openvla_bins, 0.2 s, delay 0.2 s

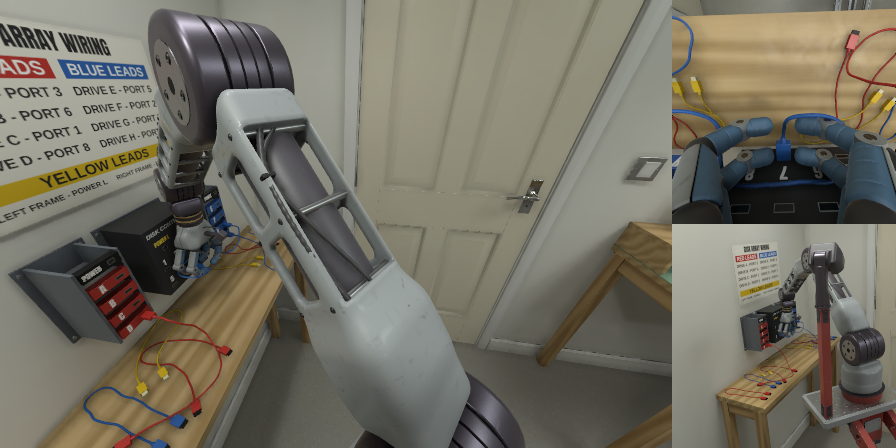R -367 121 664, -6 85 52, -17 50 -85, 21, tips 19 -18 130, 18 19 131, -18 19 131, -18 -19 130. Base. Camera 1414, 0 -86 -51

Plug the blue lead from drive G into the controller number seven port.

131 126 126 128 128 128 41 128 128 128 128 128 128 128 127 129 128 128 128 128 128 128
